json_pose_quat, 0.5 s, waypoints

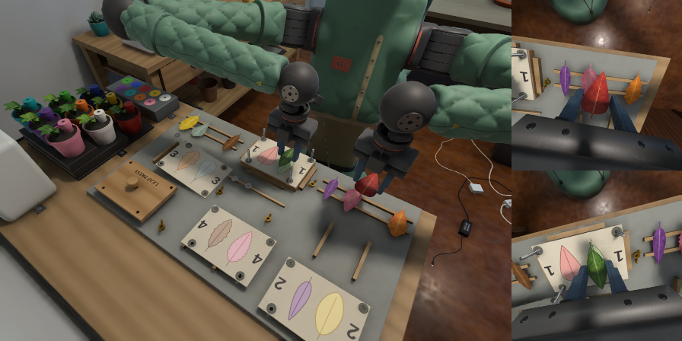R 558 -86 75, 0 -1 -100, 19 98 -1, 33. L 599 123 101, -1 0 -100, 28 96 0, 48. Camera 1068 40 598, -60 -26 -75, -40 92 0
{"right": {"position": [0.558, -0.086, 0.075], "rotation": [0.001, -0.095, -0.996, 0.003], "gripper": 0.033}, "left": {"position": [0.599, 0.123, 0.101], "rotation": [0.003, -0.143, -0.990, 0.001], "gripper": 0.048}}

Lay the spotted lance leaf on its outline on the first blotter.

{"right": {"position": [0.558, -0.085, 0.062], "rotation": [-0.001, -0.099, -0.995, 0.000], "gripper": 0.032}, "left": {"position": [0.598, 0.122, 0.102], "rotation": [0.002, -0.093, -0.996, 0.000], "gripper": 0.047}}
